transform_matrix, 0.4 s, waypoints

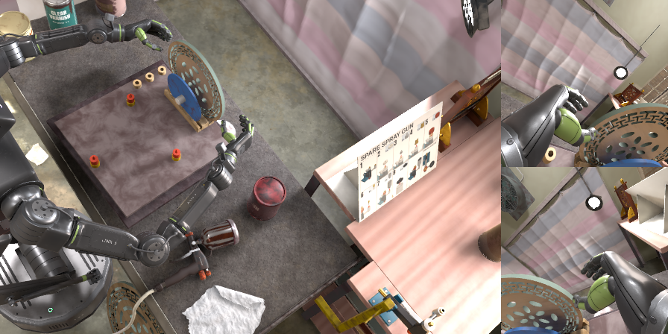R 710 -186 1047, 34 91 -24, 94 -32 10, 46, tips 15 16 124, 21 77 125, 4 78 125, -12 78 122, -28 80 109. L 691 200 1047, 44 -86 -24, -90 -43 -10, 46, tips 15 -17 124, 21 -77 126, 4 -78 125, -13 -78 122, -27 -80 109. Base. Camera 39 -782 2452, 39 27 -88, 79 -59 17
right matrix: -0.013 0.941 0.339 0.710 0.259 -0.324 0.910 -0.186 0.966 0.100 -0.240 1.047; gripper: 0.046; thumb: 0.015 0.016 0.124; index: 0.021 0.077 0.125; middle: 0.004 0.078 0.125; ring: -0.012 0.078 0.122; little: -0.028 0.080 0.109
left matrix: 0.017 -0.898 0.440 0.691 -0.262 -0.429 -0.865 0.200 0.965 -0.101 -0.242 1.047; gripper: 0.046; thumb: 0.015 -0.017 0.124; index: 0.021 -0.077 0.126; middle: 0.004 -0.078 0.125; ring: -0.013 -0.078 0.122; little: -0.027 -0.080 0.109
base: 0.000 0.000 0.000

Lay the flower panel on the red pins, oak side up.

right matrix: -0.013 0.941 0.339 0.711 0.259 -0.324 0.910 -0.172 0.966 0.100 -0.239 1.047; little: -0.027 0.080 0.109
left matrix: 0.017 -0.898 0.440 0.691 -0.262 -0.429 -0.865 0.199 0.965 -0.101 -0.242 1.047; thumb: 0.015 -0.016 0.124
